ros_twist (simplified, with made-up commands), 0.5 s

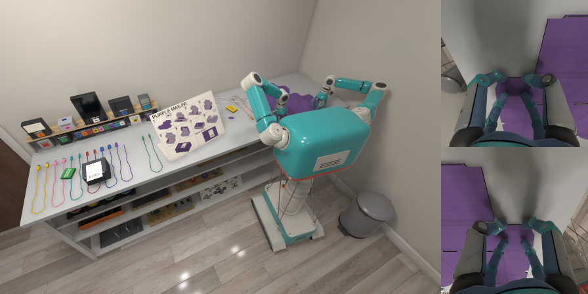R 456 -339 16, -2 16 -99, -82 56 11, 36, tips 0 -25 123, 26 0 123, 0 24 123, -24 0 123. L 393 4 16, 2 -17 -99, 58 81 -12, 36, tips 0 25 123, 26 0 123, 0 -25 123, -25 0 123. Base. Camera -615 736 973, 66 -19 -73, -28 -96 0

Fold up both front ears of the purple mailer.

right_twist: {linear: {x: 0.000, y: 0.008, z: -0.001}, angular: {x: 0.00, y: -0.02, z: 0.00}}
right_gripper: {position: 0.036}
right_thumb: {thumb_x: 0.000, thumb_y: 0.000, thumb_z: 0.000}
right_index: {index_x: -0.002, index_y: 0.000, index_z: 0.001}
right_middle: {middle_x: 0.000, middle_y: 0.000, middle_z: 0.000}
right_ring: {ring_x: 0.000, ring_y: 0.000, ring_z: 0.000}
left_twist: {linear: {x: 0.002, y: -0.007, z: 0.000}, angular: {x: 0.00, y: 0.00, z: 0.00}}
left_gripper: {position: 0.038}
left_thumb: {thumb_x: 0.000, thumb_y: 0.000, thumb_z: 0.000}
left_index: {index_x: -0.004, index_y: 0.000, index_z: -0.001}
left_middle: {middle_x: 0.000, middle_y: 0.000, middle_z: 0.000}
left_ring: {ring_x: 0.000, ring_y: 0.000, ring_z: 0.000}
cmd_vel: {linear: {x: 0.000, y: 0.000}, angular: {z: 0.000}}
